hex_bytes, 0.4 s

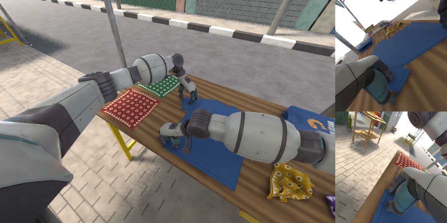R 9 597 324, 0 100 0, -84 0 54, 30, tips 22 33 153, 30 84 154, 6 83 154. L 125 597 649, 0 100 1, -83 0 56, 35, tips 21 -30 153, 30 -85 154, 6 -87 154. Base. Head 30 48. Camera 1418, 0 74 67, 100 0 0

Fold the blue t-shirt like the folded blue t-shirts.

8067C4804800800800FFF81B9037B280074B7D18007977E28097B2801800800800FFF81B7007B78008BA7D68018797DF800800800800800
